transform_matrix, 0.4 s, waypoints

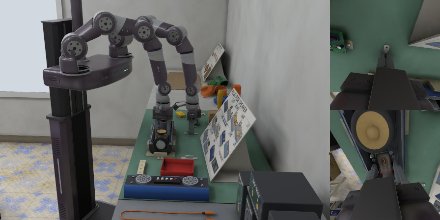R 362 47 56, -1 0 -100, 94 35 -1, 46. L 456 203 18, 0 0 -100, 34 -94 0, 5. Base. Camera 966 -1342 697, -37 87 -33, 92 40 1
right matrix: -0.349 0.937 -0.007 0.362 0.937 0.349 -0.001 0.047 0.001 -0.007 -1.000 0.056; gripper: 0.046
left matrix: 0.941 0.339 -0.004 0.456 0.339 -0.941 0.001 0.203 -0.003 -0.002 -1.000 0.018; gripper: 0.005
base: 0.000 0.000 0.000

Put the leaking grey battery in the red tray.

right matrix: -0.349 0.937 -0.005 0.361 0.937 0.349 0.000 0.047 0.002 -0.004 -1.000 0.044
left matrix: 0.941 0.339 -0.003 0.456 0.339 -0.941 0.000 0.203 -0.003 -0.001 -1.000 0.016; gripper: 0.000
